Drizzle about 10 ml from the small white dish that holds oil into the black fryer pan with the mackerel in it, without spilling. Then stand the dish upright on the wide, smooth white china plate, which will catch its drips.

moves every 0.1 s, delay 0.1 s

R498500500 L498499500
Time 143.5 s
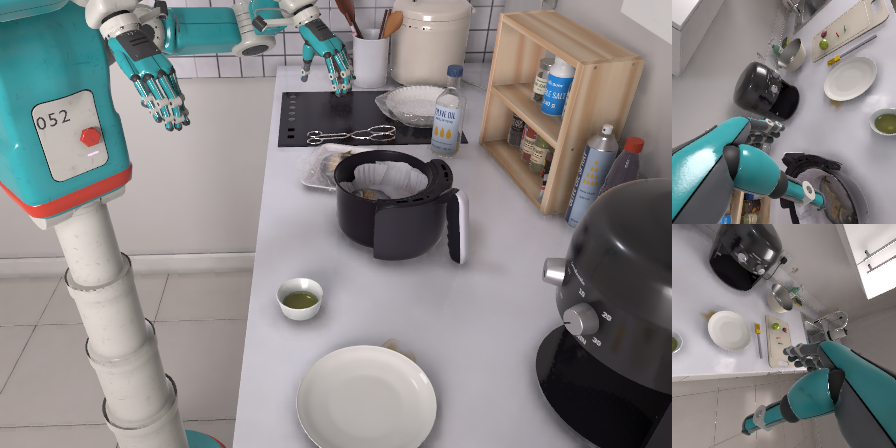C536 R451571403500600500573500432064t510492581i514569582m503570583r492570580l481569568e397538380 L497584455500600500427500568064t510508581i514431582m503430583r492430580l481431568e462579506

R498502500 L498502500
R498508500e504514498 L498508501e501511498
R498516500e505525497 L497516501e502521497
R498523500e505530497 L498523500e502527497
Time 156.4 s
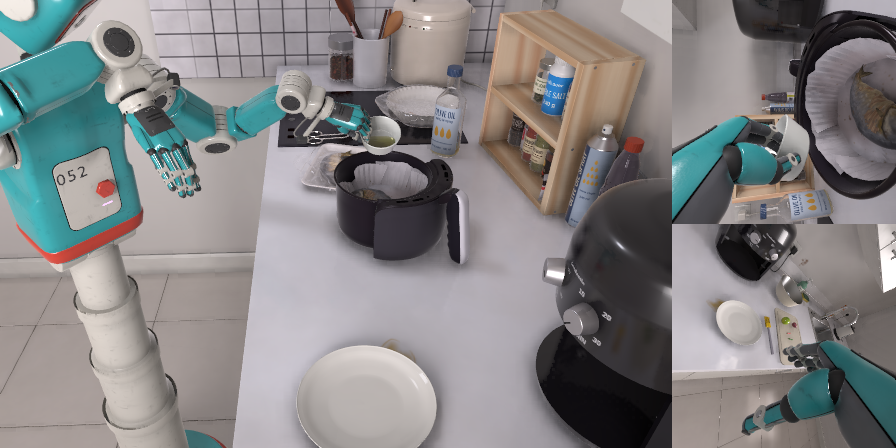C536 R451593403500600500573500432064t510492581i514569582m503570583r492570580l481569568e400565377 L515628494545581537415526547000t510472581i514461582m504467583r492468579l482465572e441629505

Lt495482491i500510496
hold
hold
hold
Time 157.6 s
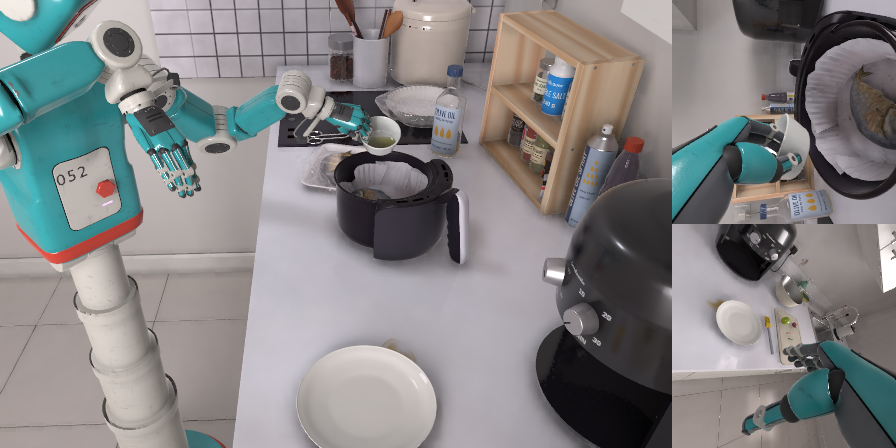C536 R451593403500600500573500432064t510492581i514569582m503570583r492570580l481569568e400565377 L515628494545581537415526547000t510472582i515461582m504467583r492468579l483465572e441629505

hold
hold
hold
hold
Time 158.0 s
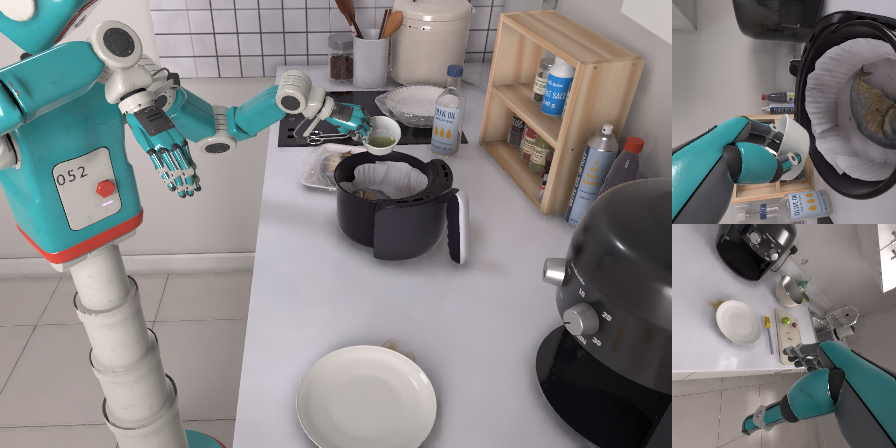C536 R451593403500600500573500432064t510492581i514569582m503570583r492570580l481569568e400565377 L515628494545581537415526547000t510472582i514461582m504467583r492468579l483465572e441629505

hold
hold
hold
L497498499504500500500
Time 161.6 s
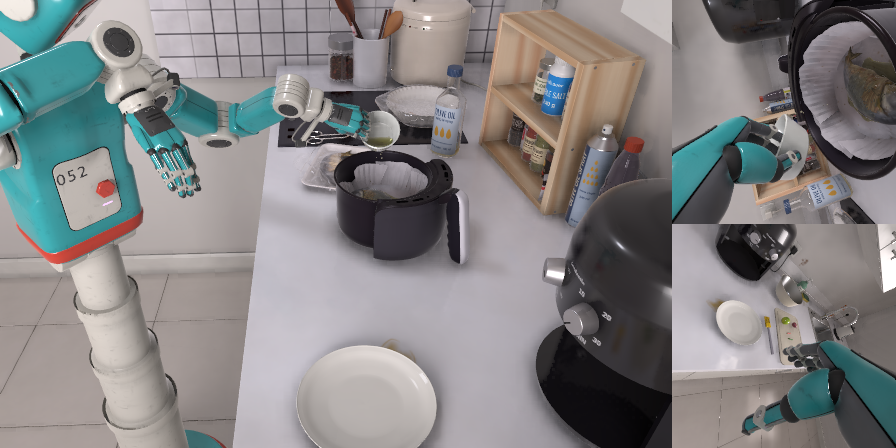C536 R451593403500600500573500432064t510492581i514569582m503570583r492570580l481569568e400565377 L514627493545572553415516551000t512471581i514461582m501467582r492468580l482465572e443627507

L499502502483500500500
L499501501490500500500
L498500500496500500500
hold
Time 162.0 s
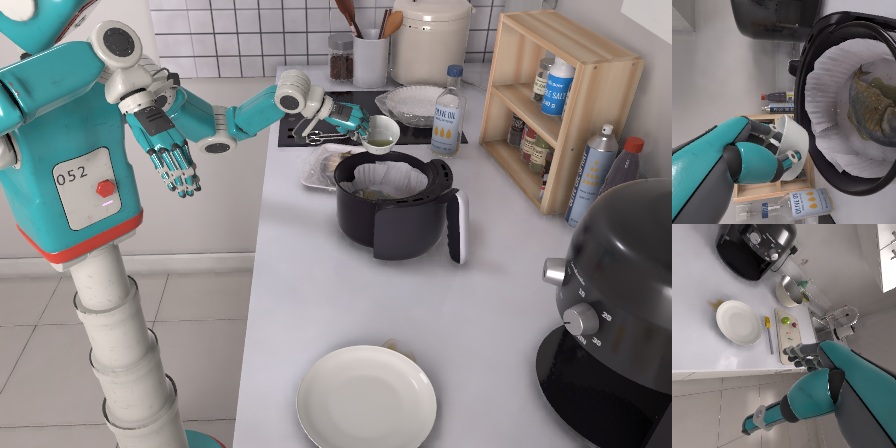C536 R451593403500600500573500432064t510492581i514569582m503570583r492570580l481569568e400565377 L515628494544581538415525547000t512471581i514461582m501467582r492468580l482465571e441629505

hold
hold
hold
hold
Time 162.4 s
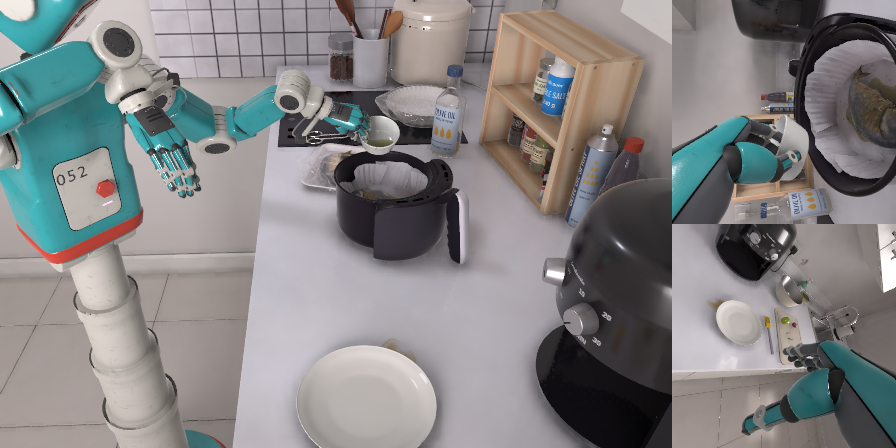C536 R451593403500600500573500432064t510492581i514569582m503570583r492570580l481569568e400565377 L514628494544582537415525547000t512471581i514461582m501467582r492468580l482465571e441629505

hold
hold
hold
hold
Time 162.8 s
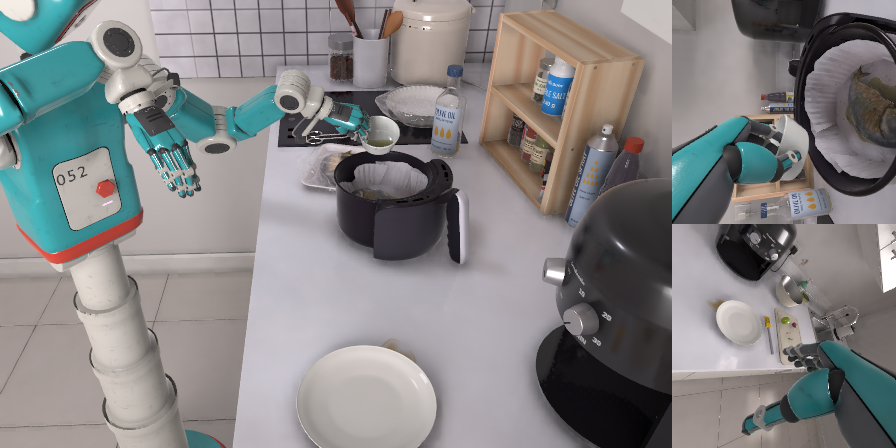C536 R451593403500600500573500432064t510492581i514569582m503570583r492570580l481569568e400565377 L514628494544581538415525547000t512471581i514461582m501467582r492468580l482465571e441629505

hold
hold
hold
hold
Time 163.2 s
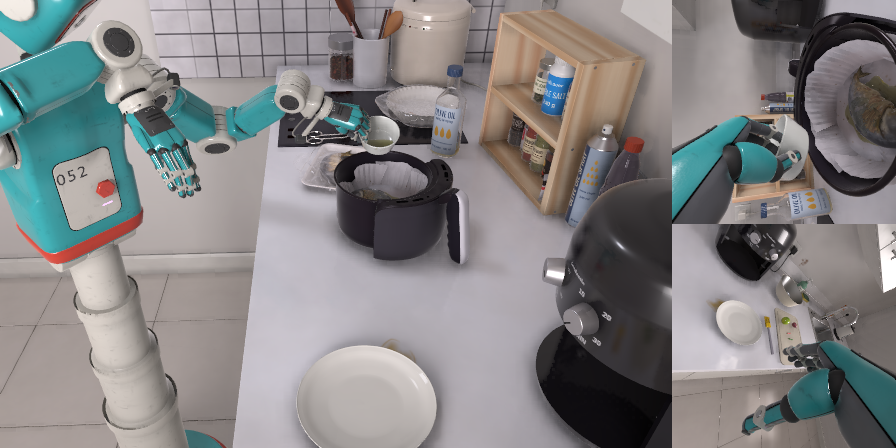C536 R451593403500600500573500432064t510492581i514569582m503570583r492570580l481569568e400565377 L514628494544581538415525547000t512471581i514461582m501467582r492468580l482465571e441629505

hold
hold
hold
hold
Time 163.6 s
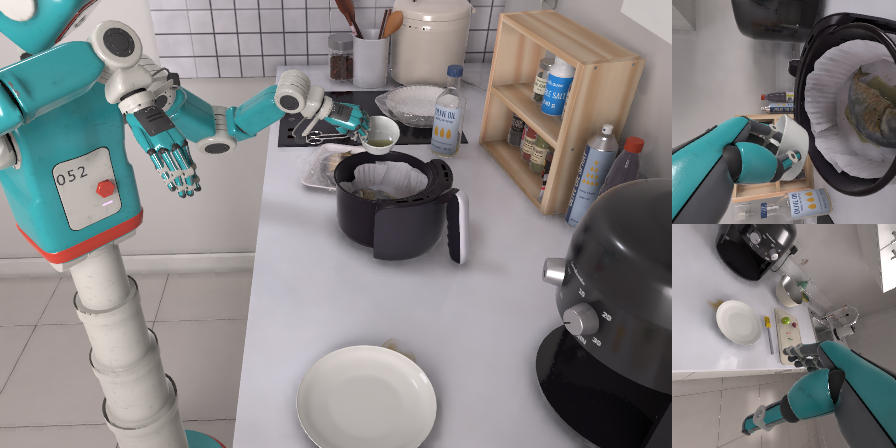C536 R451593403500600500573500432064t510492581i514569582m503570583r492570580l481569568e400565377 L514628494544581538415525547000t512471581i514461582m501467582r492468580l482465571e441629505

hold
hold
hold
hold
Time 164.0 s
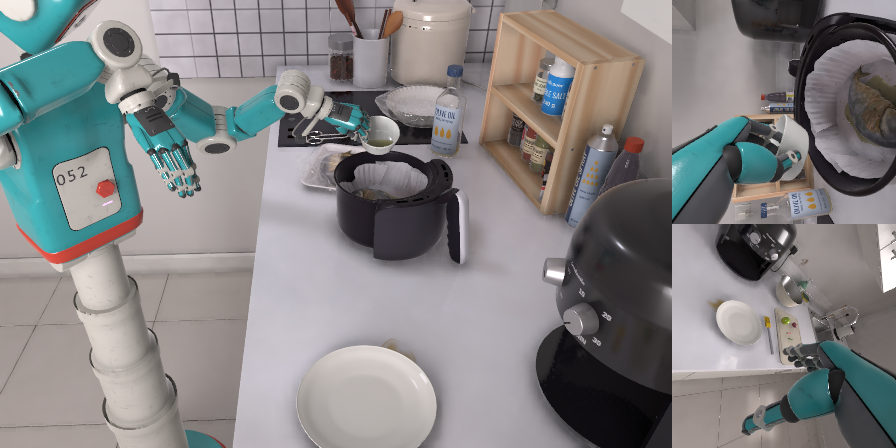C536 R451593403500600500573500432064t510492581i514569582m503570583r492570580l481569568e400565377 L514628494544581538415525547000t512471581i514461582m501467582r492468580l482465571e441629505

hold
hold
hold
hold
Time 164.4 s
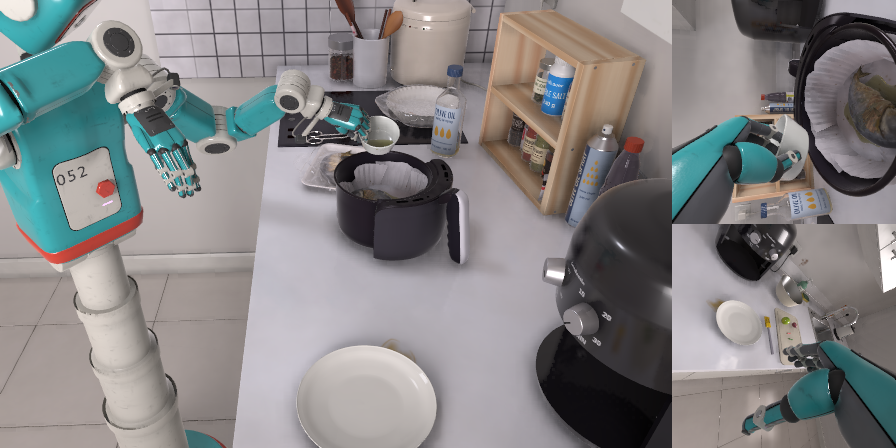C536 R451593403500600500573500432064t510492581i514569582m503570583r492570580l481569568e400565377 L514628494544581538415525547000t512471581i514461582m501467582r492468580l482465571e441629505

hold
hold
hold
hold
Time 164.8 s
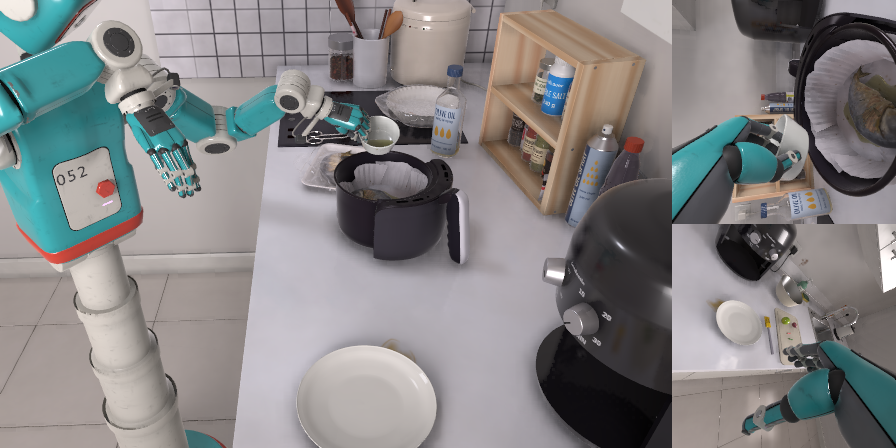C536 R451593403500600500573500432064t510492581i514569582m503570583r492570580l481569568e400565377 L514628494544581538415525547000t512471581i514461582m501467582r492468580l482465571e441629505

hold
hold
hold
hold
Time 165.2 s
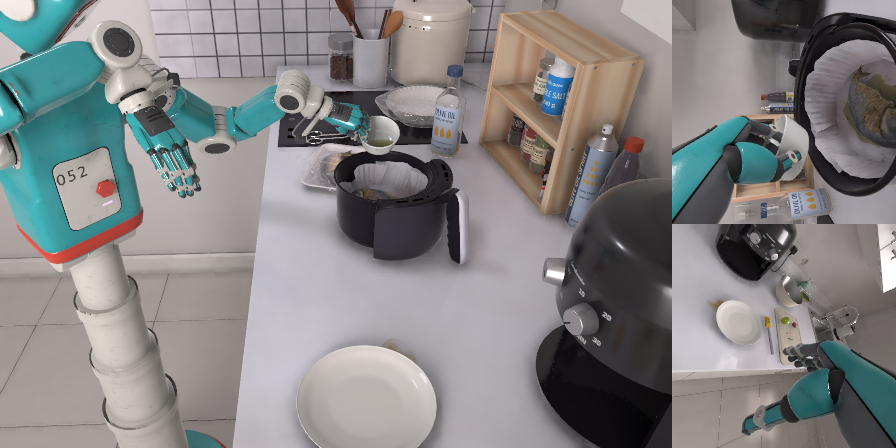C536 R451593403500600500573500432064t510492581i514569582m503570583r492570580l481569568e400565377 L514628494544581538415525547000t512471581i514461582m501467582r492468580l482465571e441629505

hold
hold
hold
hold
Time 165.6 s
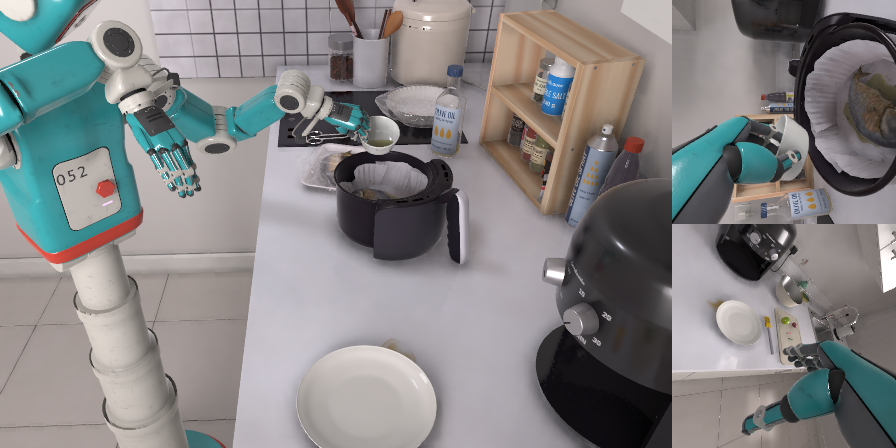C536 R451593403500600500573500432064t510492581i514569582m503570583r492570580l481569568e400565377 L514628494544581538415525547000t512471581i514461582m501467582r492468580l482465571e441629505

hold
hold
hold
hold
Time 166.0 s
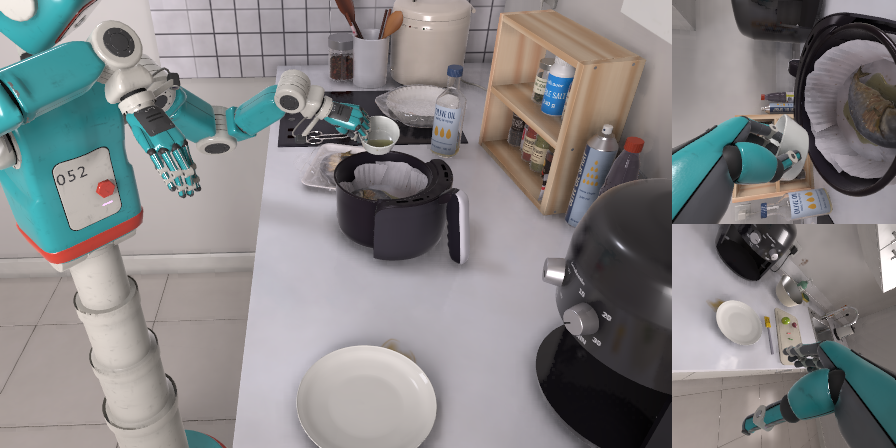C536 R451593403500600500573500432064t510492581i514569582m503570583r492570580l481569568e400565377 L514628494544581538415525547000t512471581i514461582m501467582r492468580l482465571e441629505

hold
hold
hold
hold
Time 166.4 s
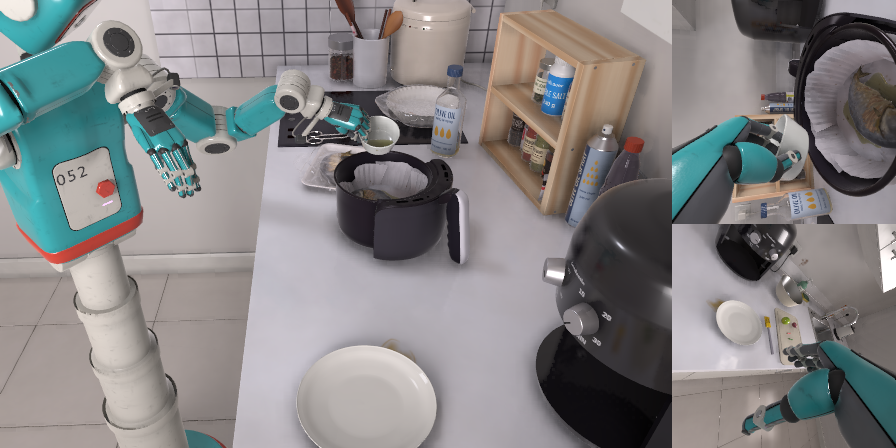C536 R451593403500600500573500432064t510492581i514569582m503570583r492570580l481569568e400565377 L514628494544581538415525547000t512471581i514461582m501467582r492468580l482465571e441629505

hold
hold
hold
hold
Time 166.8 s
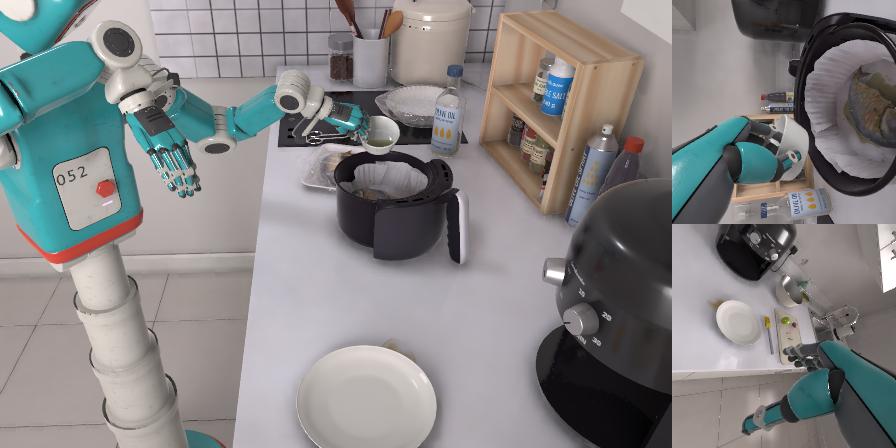C536 R451593403500600500573500432064t510492581i514569582m503570583r492570580l481569568e400565377 L514628494544581538415525547000t512471581i514461582m501467582r492468580l482465571e441629505

hold
hold
hold
hold
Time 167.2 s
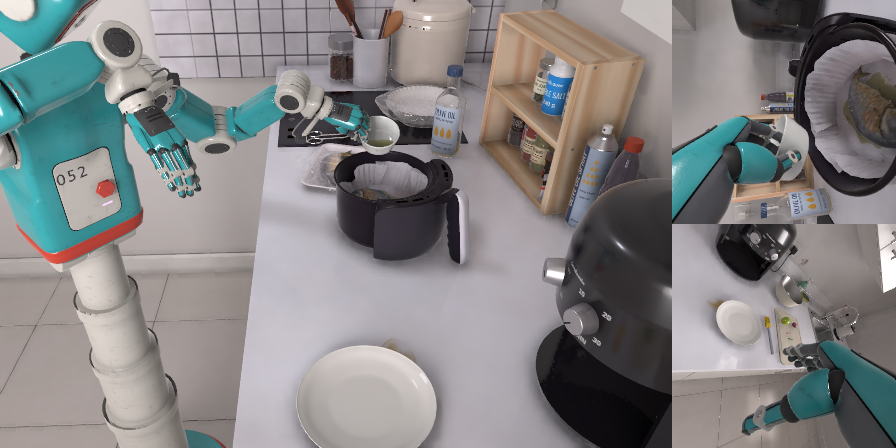C536 R451593403500600500573500432064t510492581i514569582m503570583r492570580l481569568e400565377 L514628494544581538415525547000t512471581i514461582m501467582r492468580l482465571e441629505

hold
hold
hold
hold
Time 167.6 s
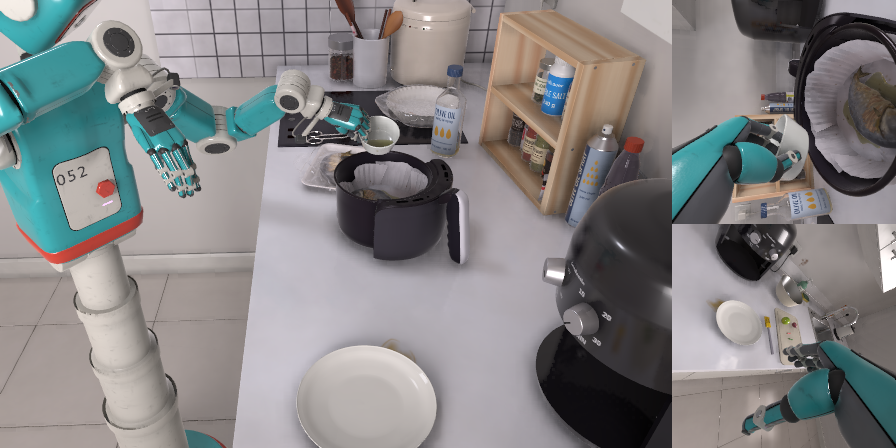C536 R451593403500600500573500432064t510492581i514569582m503570583r492570580l481569568e400565377 L514628494544581538415525547000t512471581i514461582m501467582r492468580l482465571e441629505

hold
hold
hold
hold
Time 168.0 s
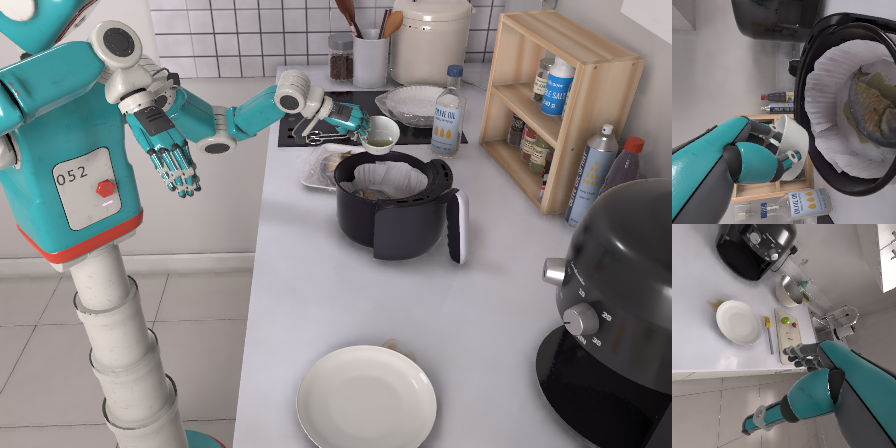C536 R451593403500600500573500432064t510492581i514569582m503570583r492570580l481569568e400565377 L514628494544581538415525547000t512471581i514461582m501467582r492468580l482465571e441629505

hold
hold
hold
hold
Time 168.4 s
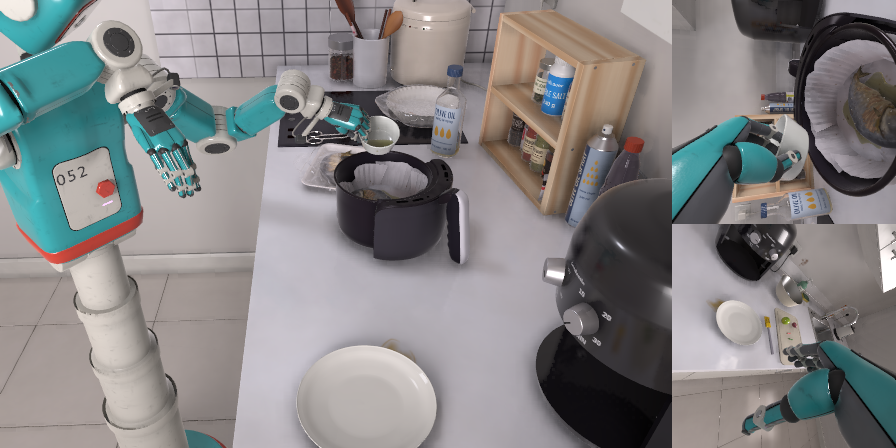C536 R451593403500600500573500432064t510492581i514569582m503570583r492570580l481569568e400565377 L514628494544581538415525547000t512471581i514461582m501467582r492468580l482465571e441629505

hold
hold
hold
hold
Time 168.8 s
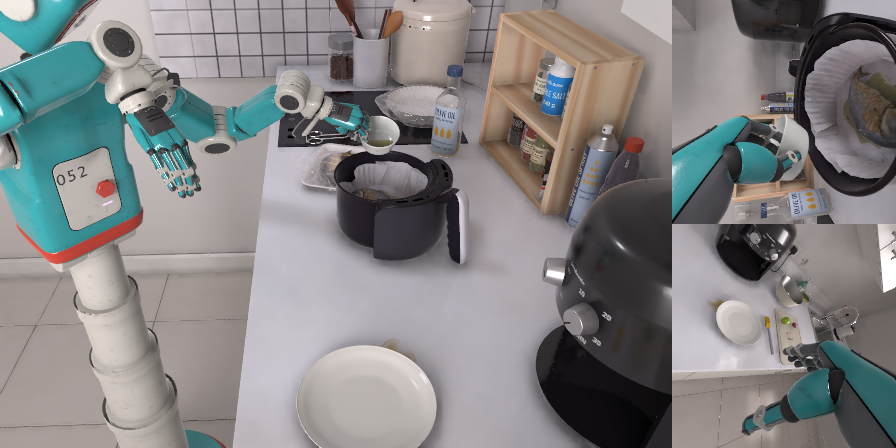C536 R451593403500600500573500432064t510492581i514569582m503570583r492570580l481569568e400565377 L514628494544581538415525547000t512471581i514461582m501467582r492468580l482465571e441629505

hold
hold
hold
hold
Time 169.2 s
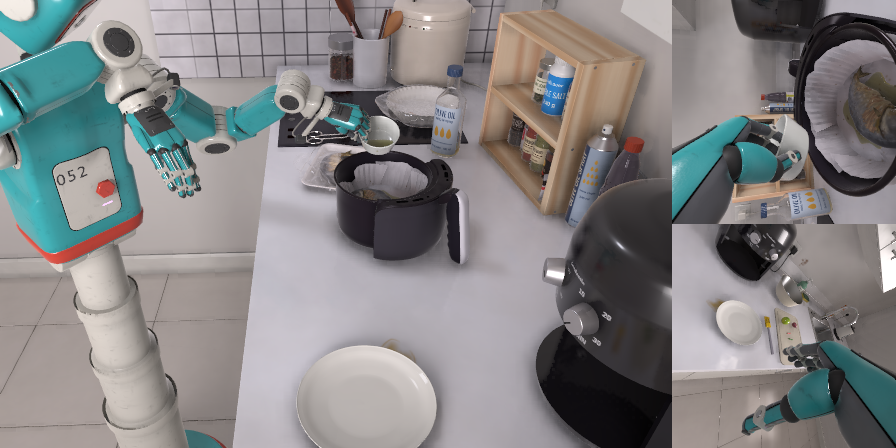C536 R451593403500600500573500432064t510492581i514569582m503570583r492570580l481569568e400565377 L514628494544581538415525547000t512471581i514461582m501467582r492468580l482465571e441629505

hold
hold
hold
hold
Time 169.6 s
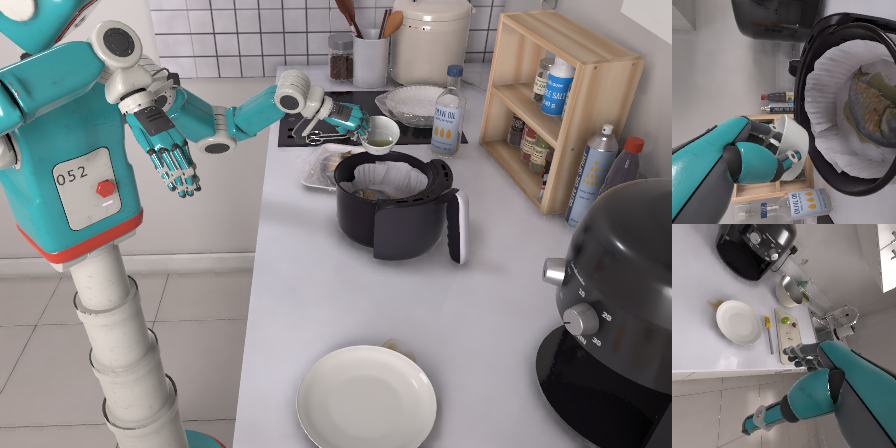C536 R451593403500600500573500432064t510492581i514569582m503570583r492570580l481569568e400565377 L514628494544581538415525547000t512471581i514461582m501467582r492468580l482465571e441629505

hold
hold
hold
hold
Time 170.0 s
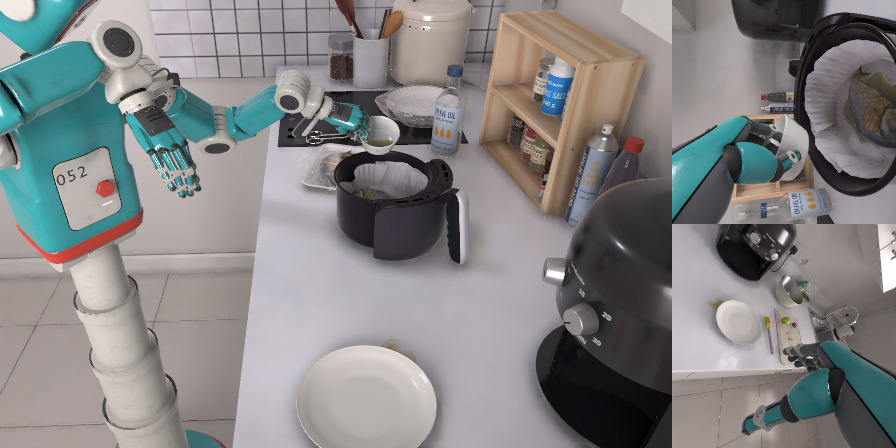C536 R451593403500600500573500432064t510492581i514569582m503570583r492570580l481569568e400565377 L514628494544581538415525547000t512471581i514461582m501467582r492468580l482465571e441629505

hold
hold
hold
hold
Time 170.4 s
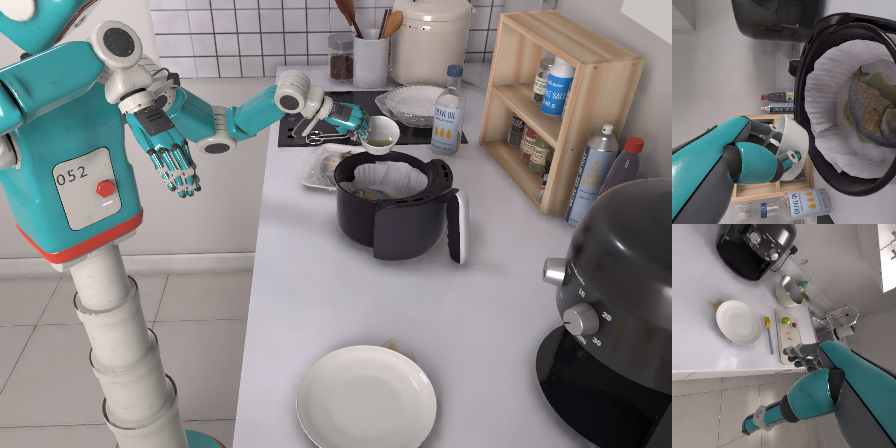C536 R451593403500600500573500432064t510492581i514569582m503570583r492570580l481569568e400565377 L514628494544581538415525547000t512471581i514461582m501467582r492468580l482465571e441629505

hold
hold
hold
hold
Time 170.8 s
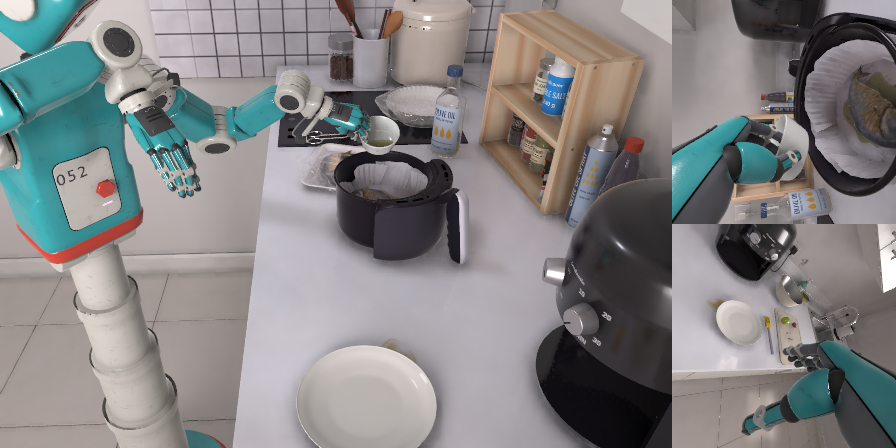C536 R451593403500600500573500432064t510492581i514569582m503570583r492570580l481569568e400565377 L514628494544581538415525547000t512471581i514461582m501467582r492468580l482465571e441629505

hold
Lt500481489m502505497l501500500
hold
hold
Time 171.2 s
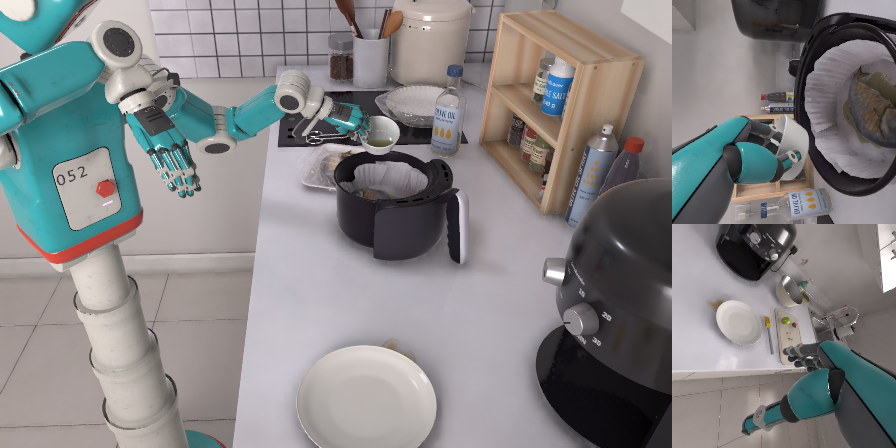C536 R451593403500600500573500432064t510492581i514569582m503570583r492570580l481569568e400565377 L514628494544581538415525547000t512471581i514461582m502467582r492467580l482464572e441629505

hold
hold
Lt500482490m500507496l499500500
hold
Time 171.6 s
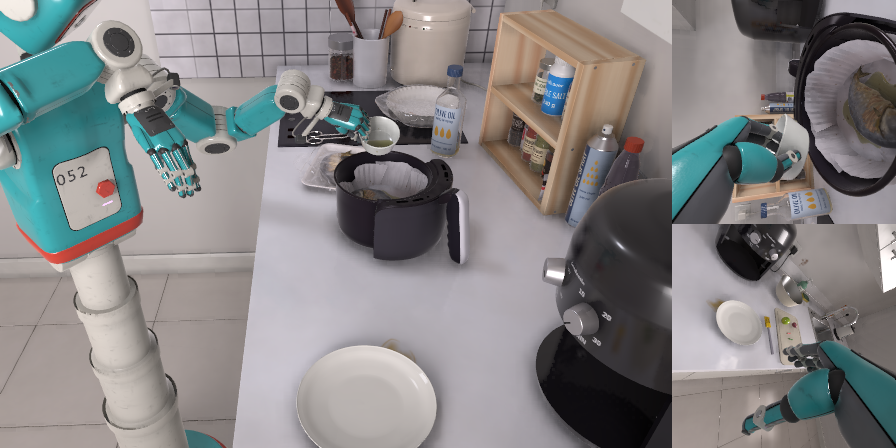C536 R451593403500600500573500432064t510492581i514569582m503570583r492570580l481569568e400565377 L514628494544581538415525547000t512471581i514461582m503467582r492467580l483464572e441629505

hold
Lm502505498
hold
hold
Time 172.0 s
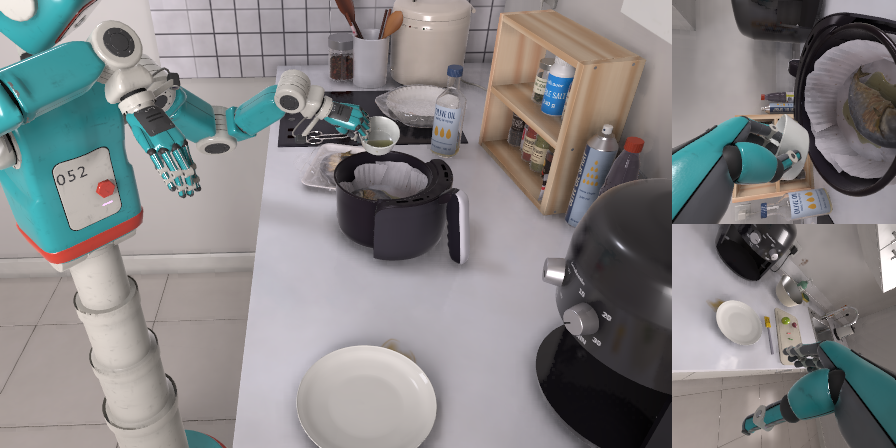C536 R451593403500600500573500432064t510492581i514569582m503570583r492570580l481569568e400565377 L514628494544581538415525547000t512471581i514461582m502467583r492467580l482464572e441629505

Lm501507496
hold
hold
Lm502505497
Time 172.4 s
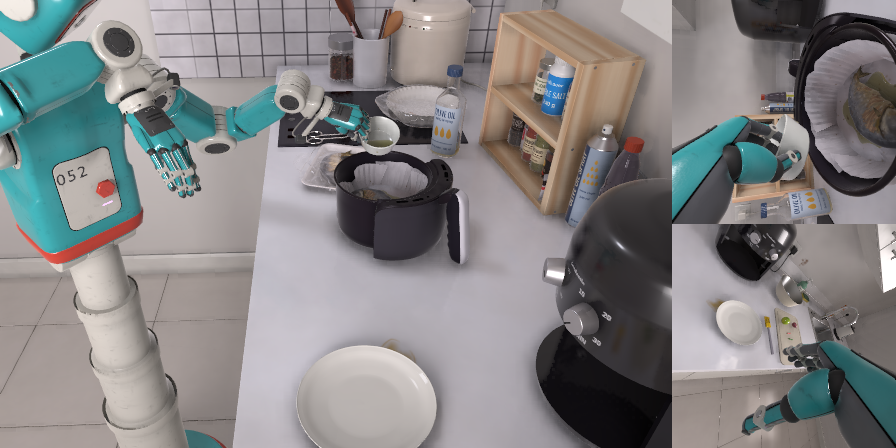C536 R451593403500600500573500432064t510492581i514569582m503570583r492570580l481569568e400565377 L514628494544581538415525547000t512471581i514461582m501467583r492467580l482464572e441629505

hold
hold
Lm501507496
hold
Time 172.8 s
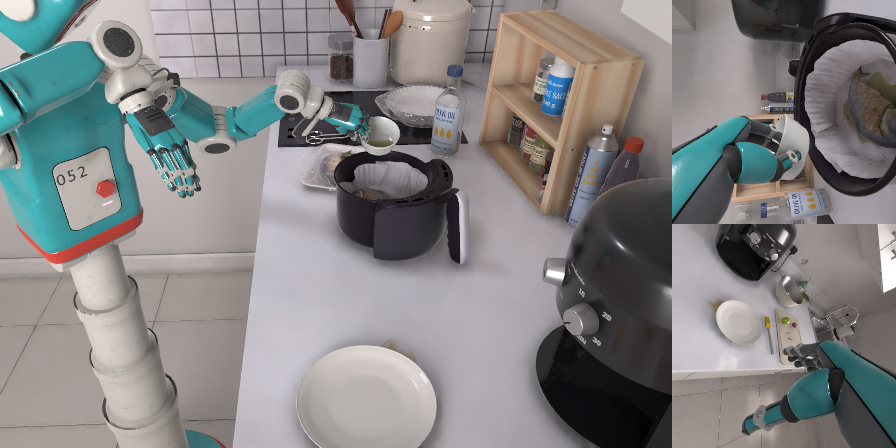C536 R451593403500600500573500432064t510492581i514569582m503570583r492570580l481569568e400565377 L514628494544581538415525547000t512471581i514461582m503467583r492467580l482464572e441629505

L501497495
L506495483499502500500
L511493470496503500500m499508495r501503499
L515491459492503500500
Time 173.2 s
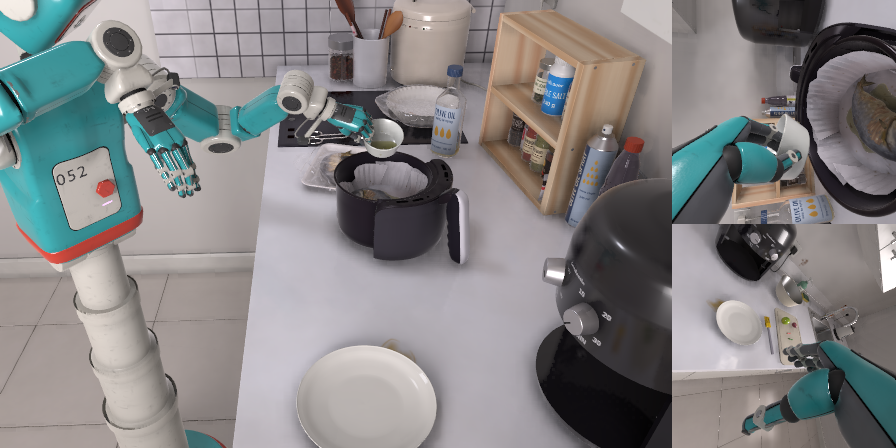C536 R451593403500600500573500432064t510492581i514569582m503570583r492570580l481569568e400565377 L518627487545583534416526548000t513471581i514461582m504467583r492467580l482464572e446628504

L516489452490504501500
L514489450490505501500i499511496m498509494
L510491449489505501500
L507492448489504501500
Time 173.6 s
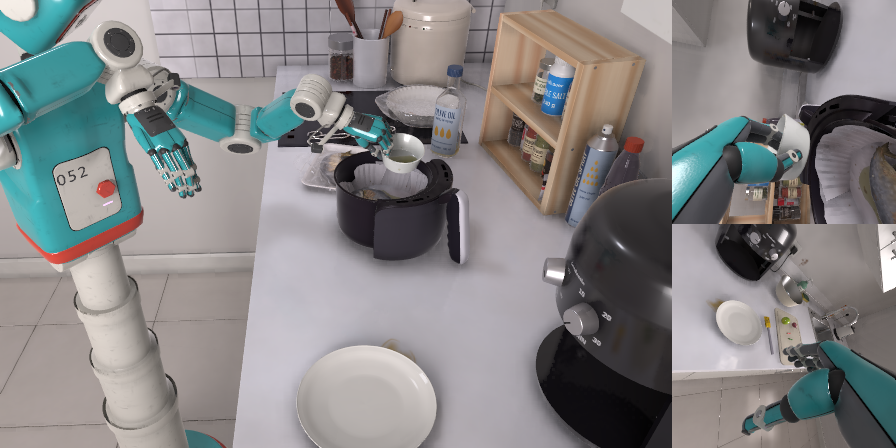C536 R451594403500600500573500432064t510492581i514569582m503570583r492570580l481569568e400565377 L524624468545587521418530549000t513471581i514461582m504467582r492468580l482464572e455625498

L505493448490505501500m499508496
L503494447490505501500
L500496446491505500500
L498498446492506500500m499510494
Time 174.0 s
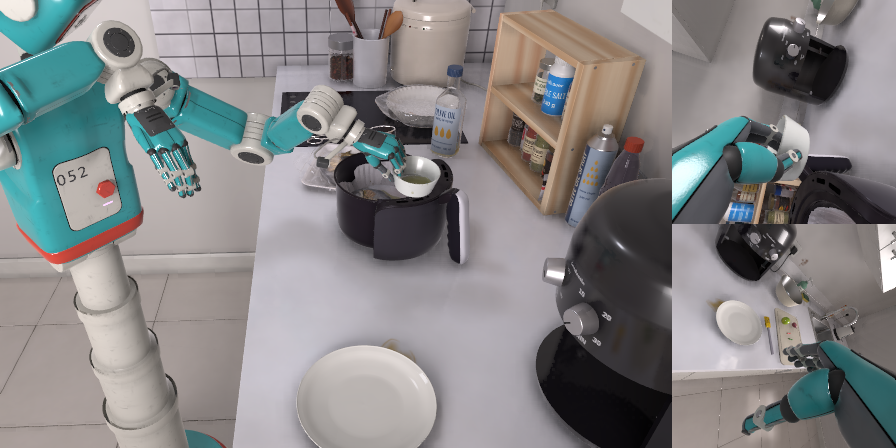C536 R451593403500600500573500432064t510492581i514569582m503570583r492570580l481569568e400565377 L526621442544590504421536549000t513471581i514461582m505468583r492468580l482464572e465624482

L495500446493506500500
L491502447494506500500
L488505448496507500500m500505497
L486509449498507500500m501503498
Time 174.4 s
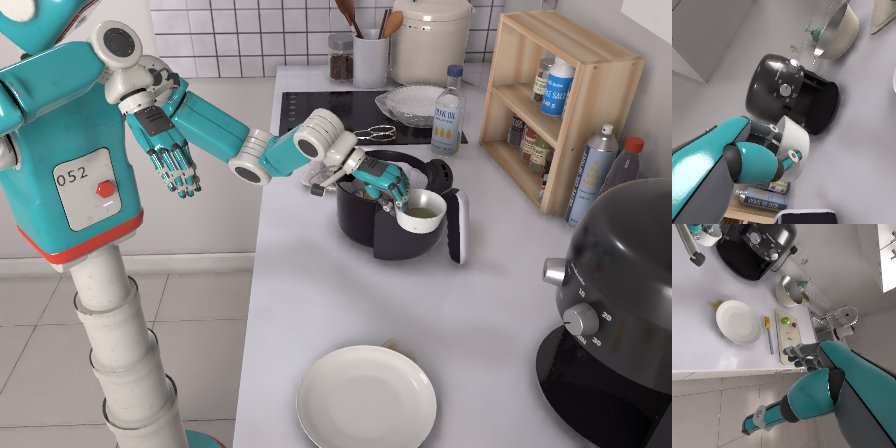C536 R451593403500600500573500432064t510492581i514569582m503570583r492570580l481569568e400565377 L524622421543590493425540552000t513471581i514461583m502468582r492469580l482464572e466625471

L483513451500507500500
L481518453500508499500
L479523456500508499500m500506496
L478527460499507500500m500507495
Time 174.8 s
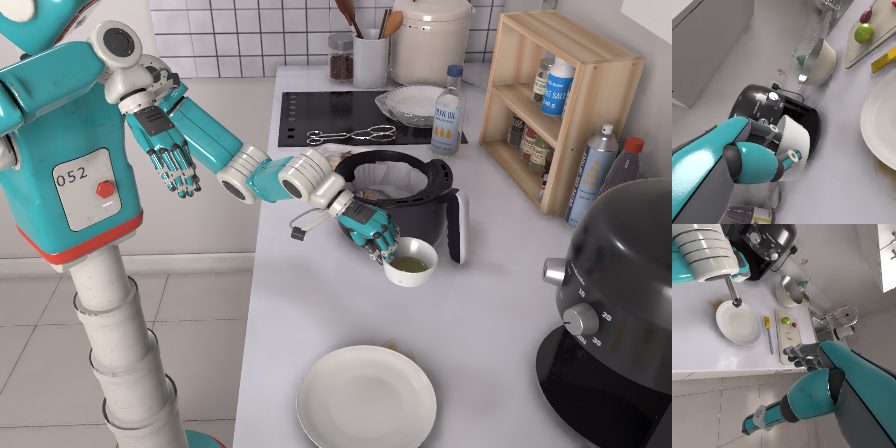C536 R451593403500600500573500432064t510492581i514569582m503570583r492570580l481569568e400565377 L517631398542590488432540561000t513471581i514461583m503467583r492468580l482464572e462626455

L478531463499507500500m501506496r500503498
L478535466500507500500m501502499e489501482
L479536471500507500500m501503499e491500484
L481534477500506500500m500507496e490500485
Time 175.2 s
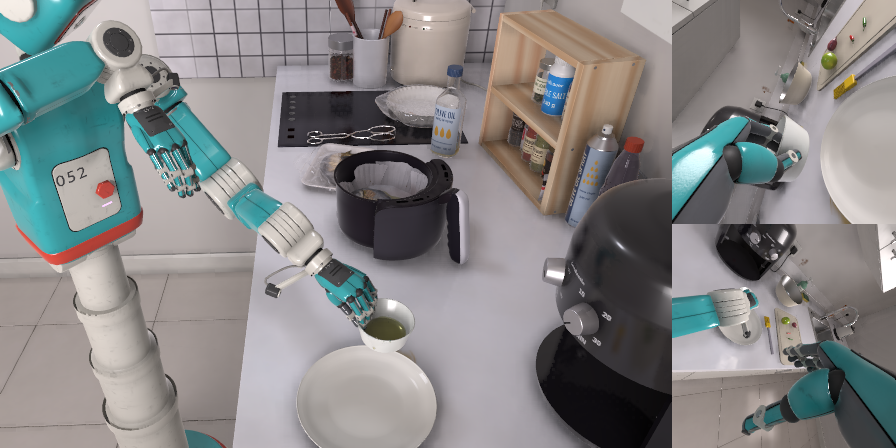C536 R451593403500600500573500432064t510492581i514569582m503570583r492570580l481569568e400565377 L509644384541590484438540567000t513471581i514461583m503467582r492468580l482464572e458627449

L484530483500505500500m501506497
L488523488500504500500
L492515493
L495506498i500512495m500508495
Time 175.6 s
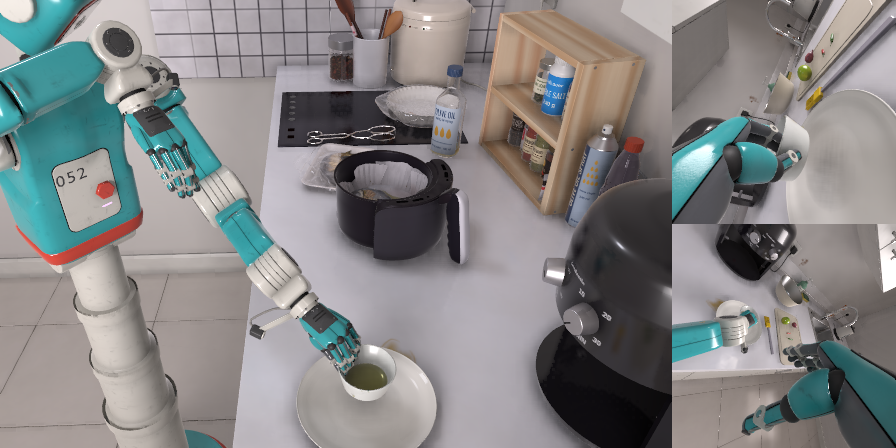C536 R451593402500600500573500432064t510492581i514569582m503570583r492570580l481569568e400565377 L504656377539590481442540571000t513471581i514461583m504467583r492468579l482464572e454628444

hold
hold
Li498510495m501505497
Li498510496m501504498
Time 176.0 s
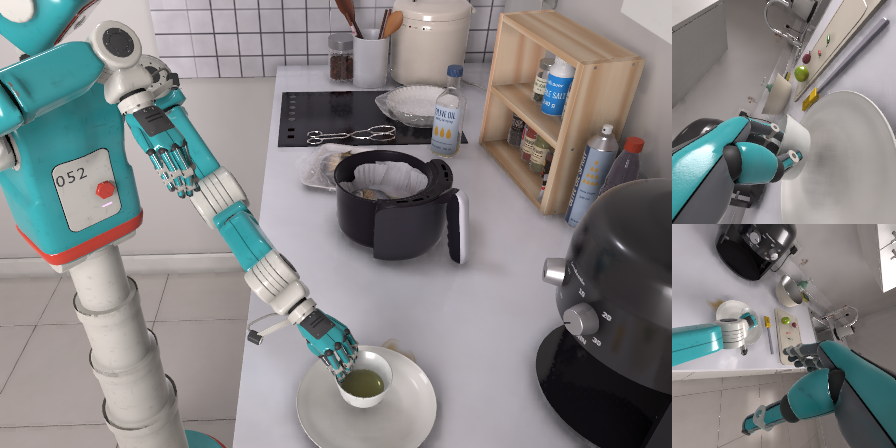C536 R451593403500600500573500432064t510492581i514569582m503570583r492570580l481569568e400565377 L503657376539590481442540571000t513471581i515461582m502468582r492468579l482464572e453628443

hold
L499498503m500507496
hold
hold
